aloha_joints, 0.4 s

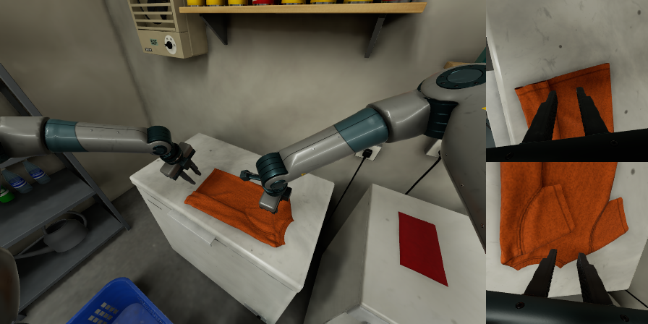R joints 106 13 -119 121 -107 74 41, 539 -48 106, 34 -14 -93, 87 -32 37, 36. L joints 102 56 -117 114 73 -54 -45, 628 294 99, 35 -13 -93, 87 -31 37, 34. Torso joints 745. Base. Head 9 40. Camera 140 14 630, 75 11 -65, 15 -99 0
[1.774, 0.973, -2.043, 1.994, 1.272, -0.951, -0.792, 0.26, 1.855, 0.220, -2.080, 2.105, -1.865, 1.297, 0.719, 0.28, 0.745, 0.000, 0.000, 0.000, 0.150, 0.699]

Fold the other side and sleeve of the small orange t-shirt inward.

[1.750, 0.734, -2.015, 1.627, 1.569, -1.053, -1.024, 0.30, 1.798, 0.289, -2.044, 1.712, -1.633, 1.178, 0.219, 0.33, 0.747, 0.000, 0.000, 0.000, 0.152, 0.698]
